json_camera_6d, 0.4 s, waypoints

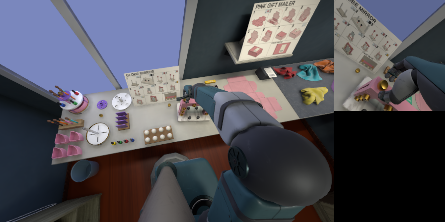R 124 -81 715, 1 49 87, -3 -87 49, 36, tips 15 21 124, 23 72 126, 6 72 125. Base. Head 80 67. Camera 913, 0 -39 -92
{"arm": {"position": [0.124, -0.081, 0.715], "rotation": [-1.000, 0.027, -0.005, -0.026, -0.874, 0.486], "gripper": 0.036, "thumb": [0.015, 0.021, 0.124], "index": [0.023, 0.072, 0.126], "middle": [0.006, 0.072, 0.125]}, "base": [0.000, 0.000, 0.000], "head": [1.398, 1.169]}

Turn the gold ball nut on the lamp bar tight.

{"arm": {"position": [0.121, -0.076, 0.722], "rotation": [-0.711, 0.655, 0.254, -0.590, -0.753, 0.290], "gripper": 0.036, "thumb": [0.015, 0.021, 0.125], "index": [0.023, 0.073, 0.125], "middle": [0.006, 0.072, 0.125]}, "base": [0.000, 0.000, 0.000], "head": [1.397, 1.169]}
